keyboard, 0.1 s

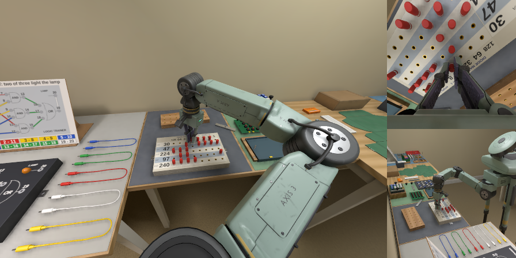R -8 406 424, 0 100 1, -79 0 61, 9. Base. Head -8 40. Camera 462, 0 64 77, 100 0 0

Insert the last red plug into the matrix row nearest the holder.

> x9
